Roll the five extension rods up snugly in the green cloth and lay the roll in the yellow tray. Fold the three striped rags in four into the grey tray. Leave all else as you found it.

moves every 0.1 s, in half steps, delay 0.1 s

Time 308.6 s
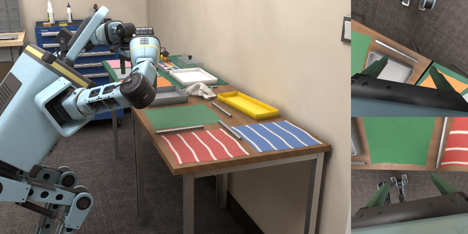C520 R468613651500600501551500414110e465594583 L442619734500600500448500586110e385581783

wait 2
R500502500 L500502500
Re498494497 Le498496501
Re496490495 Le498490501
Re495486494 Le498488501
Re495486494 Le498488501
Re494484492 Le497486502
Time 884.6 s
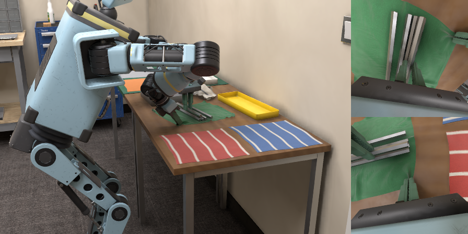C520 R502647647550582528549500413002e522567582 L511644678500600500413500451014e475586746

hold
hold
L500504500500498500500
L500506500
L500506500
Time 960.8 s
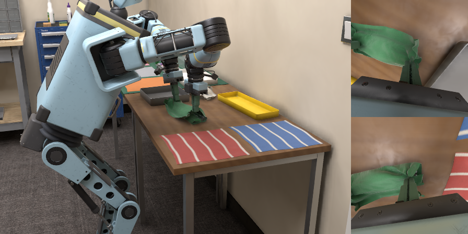C520 R519639659500600500549500413002e530549591 L499640697514596476453527584003e464559777

hold
R497504500503500500500 L498502501497500500500
R495506497504500502500 L497506500
R494510492507500505500 L496510501497500500500
R494512489509500505500 L494512499497500500500
R496512488512502506500 L493514501496500498500
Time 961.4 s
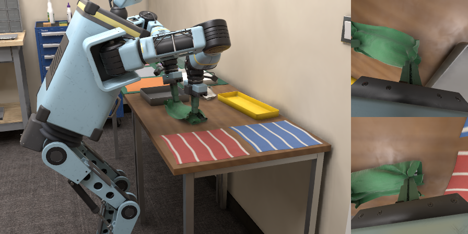C520 R518641658497600504549505413002e530551587 L498641697514596474453529583003e463561778

R497510487512502506500 L491514502495500497500e491504507
R497508487511500507500 L491512502e492508506
R500506487509500505500 L492510503496498498500e489510509
R503506488505500503500 L494508505
R504504489502500503500 L494506505500500500500
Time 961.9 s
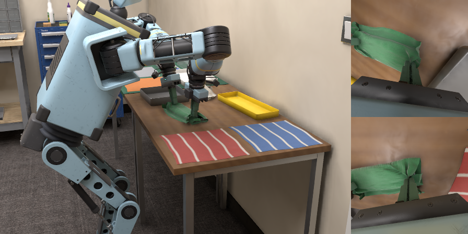C520 R517643655492599515549517414002e530555578 L497644697517594470454535582004e461563780

L495504507500500500500
R504500492
hold
hold
hold
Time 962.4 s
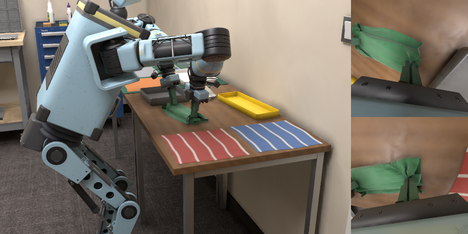C520 R517643655491598516549519415002e529555577 L496644697518593468454536581004e460564781

R509500488499502498510 L494500512504498502506
R511500481499502498515 L491498517503498500519
R510498480500502500500 L488486520503500500500
R508494481501500502508 L486480521505500503504
R510486480 L484480515509500505500
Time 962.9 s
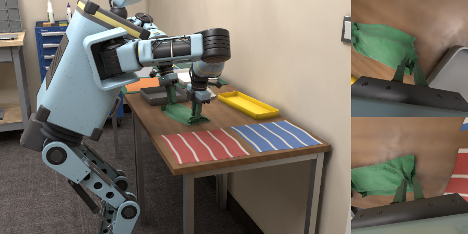C520 R519642651491598517548519414025e528555572 L494642701517594471453534582027e456562783

R510480480500500500503e491482476 L485482507512500506500e504488499
R505482483496500498500 L484486500513500507500e520474484
R495486491492500496500 L483490495515500509504e530472477
R488488494489500493500 L484492490515500509500e537476469
R482492494489500493503 L483498485515500509500
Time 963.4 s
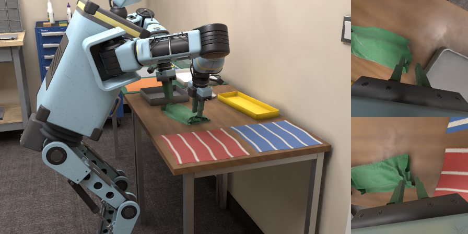C520 R519638647493599512548514414028e527550571 L489639701510598482451520585031e462556779

R478492494491500495500 L485496481513500507500
R475496494492500496500 L488496479512500506500
R478498494493500498500 L491498479509500505500
R483498495495500497500 L494500482507500505500
hold
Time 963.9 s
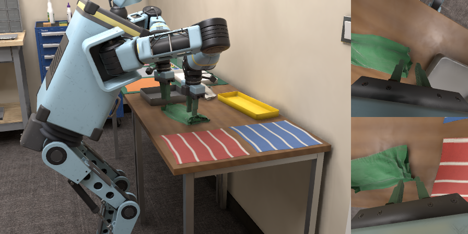C520 R514637646497600506549506413031e527547575 L487638696505600492451509587031e471554770

hold
hold
R494504502498500501500 L498504491501500502500
R490510503497500500500 L498506481504500502500
R487516505496500498500 L497512474507500502500
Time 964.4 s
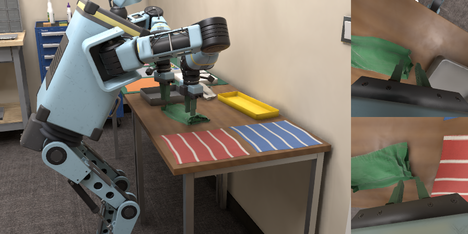C520 R512638646498600504549505413031e528548577 L486639693503600494451507587031e474554767

R483520508496500498497 L497516470507500502497
R481526508494500499500 L495522468507500505500
R481528508494498499500 L494528469507500505500
R485530507 L495532474
R491528505499500498500 L497530480
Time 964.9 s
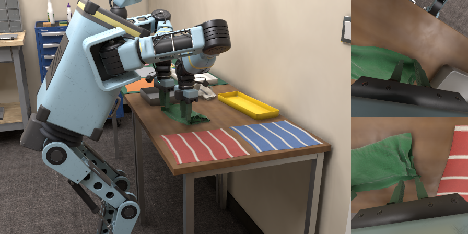C520 R508645648499600500549500413028e530551585 L485645686500600500451500587028e483558756

R495522504 L499526488
R498516501 L499520496
R500510500 L500512500
L500504500
hold
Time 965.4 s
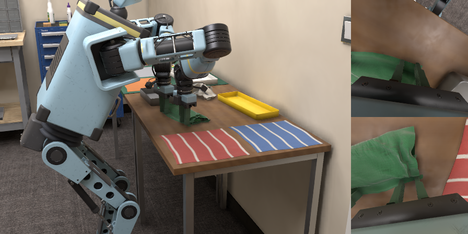C520 R507648649500600500549500413028e530554587 L485649684500600500451500587028e484562754

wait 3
R500502500 L500502500
R500504500 L500504500
R500506500 L500506500
R500506500500500500494 L500506500500500500495
R498506501 L502506499
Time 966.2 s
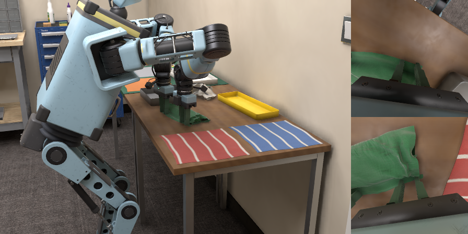C520 R507649649500600500549500413022e530554587 L485650684500600500451500587023e484562754

R497506502501500502496 L502506496500500500495
R497506505 L503504495
R498506504501500502494 L502504496500500500495
R498504504 L503504498
R497504505500500500497 L502506496498500501496
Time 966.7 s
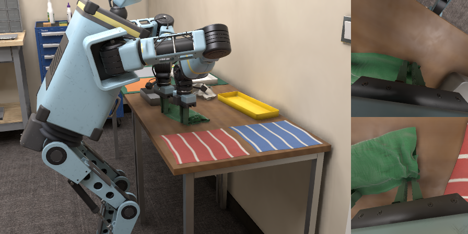C520 R507649649500600500549500413013e531554587 L485650683500600500451500587013e485562753

R497506505 L502506496
R497506502501500502497 L502504496500500500497
R497504502 L502504496
R497506505501500502495 L502504496
R497506505 L503506498
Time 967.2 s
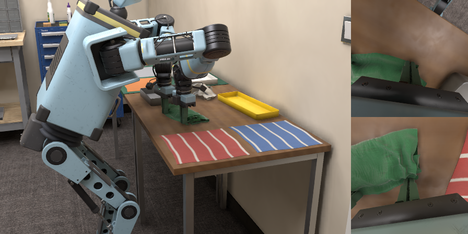C520 R506649650500600500549500413000e531555588 L486650682500600500451500587002e485562752

L503506498
R498504501
L502504499
R498506501
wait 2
R498496501498498501510
R497488502498498501528
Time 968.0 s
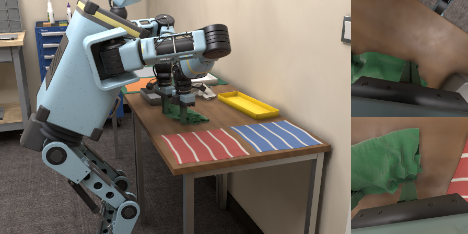C520 R506649650500600500549500413000e531554589 L486650682500600500451500587002e486562752

R493488513
R488494520
R490506516
R497514505
R501512502
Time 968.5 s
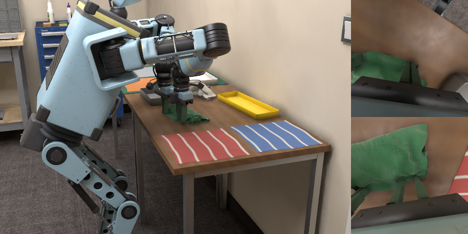C520 R504648654500600499549500413028e531555593 L486650682500600500451500587002e486562752

hold
R500502500
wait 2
R500502500
R500504500500500500493
R502504499
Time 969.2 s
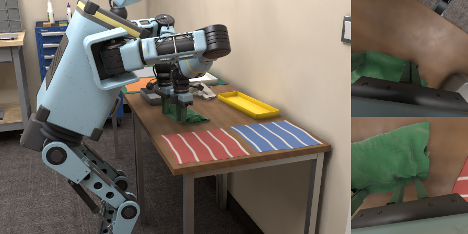C520 R504649654500600500549500413028e531555593 L486650682500600500451500587002e486562752

R502504496500500500490
R502506496501500502495
R503506495501500502496
R502506493
R502506493498500501492
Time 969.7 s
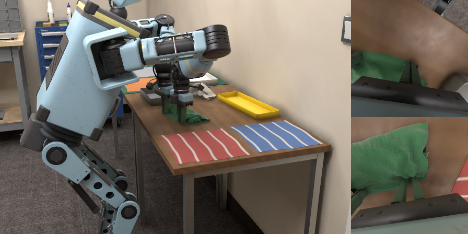C520 R504649653500600500549500413011e531555591 L486650682500600500451500587002e486562752

R503504495
R503506495
R504506492
hold
hold
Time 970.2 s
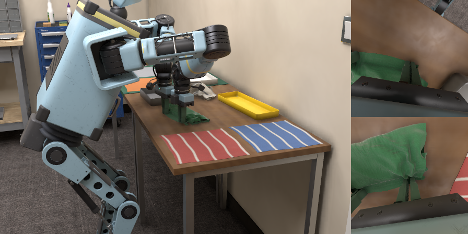C520 R505649652499600500550501413007e531555590 L486650681500600500451501587002e486562752

hold
R503506495
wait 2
R502504499499502498500 L498504501501500502500
R500502503498502497500
hold
R500502500499500498495 L500502503501500502500
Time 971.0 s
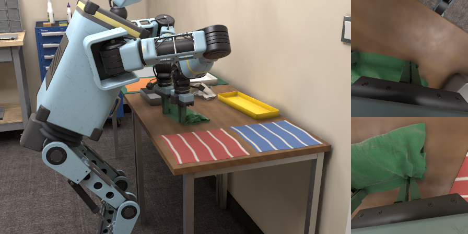C520 R504649653500600500549500413006e531555592 L486650681500600500451500587002e486562752

hold
hold
hold
hold
hold
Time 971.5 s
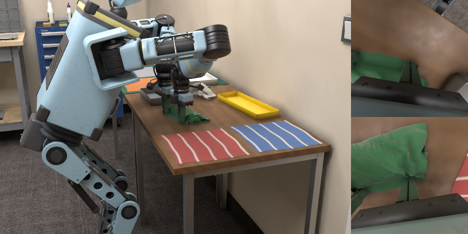C520 R504649653500600500549500413002e531555592 L486650681500600500451500587002e486562752

R504496499504500502500 L500496503496500498500
R506488501509500505500 L502486503492500496500
R510474503512500509500 L509472505488500494500
R516460508511500511500 L516460508485500494500
R531444517507500512500 L531444517487502500500
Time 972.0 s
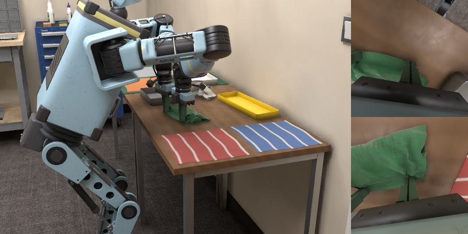C520 R506645653496600507549508413002e530554584 L488646682503600493451508587002e482560758

R544434524497500512500 L544432524490502510500
R552432528491498515500 L555432528491502515500
R556438530491498517500 L559440533491502517500
R562454533489498519500 L563456535491502517500
R566470535489498519500e504504550 L568470535491502517500
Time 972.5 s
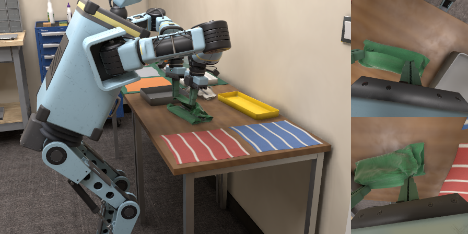C520 R518628660482598503549512413002e530551587 L501629689493598483451512586002e474555767

R571488538491498517500 L574488539491504517500
R578500541493498513500 L578500541492504516500
R576514539493498513500 L574512539493502513500e518526484
R571522536493498511500 L570520537494502512500e521522476
R562538533495498509500 L563538535496502511500
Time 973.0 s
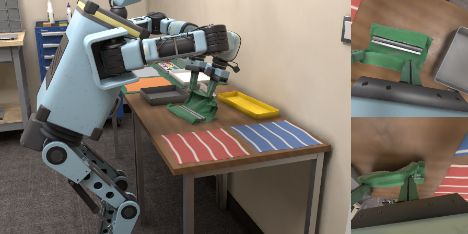C520 R537627671466594494549512414002e530559605 L520628699478594475451512587002e478561764

R556550530495498507500 L556552530495500509500
R547564524495500504500 L547564524497500505500
R540562519 L539560520
R528554513 L527550515
R519540508 L517540509
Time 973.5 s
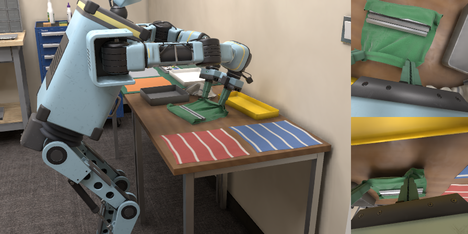C520 R549641678461592490549512414002e525573624 L533642706472592472452512587002e483572757

R511524504 L509524505
L504510502
hold
hold
hold
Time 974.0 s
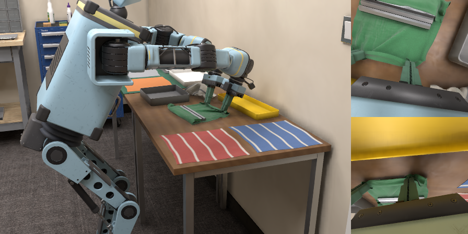C520 R551645678462592490549511414002e524576626 L535646707473592472452512587002e483574756

hold
hold
R503500500 L500500500
hold
hold
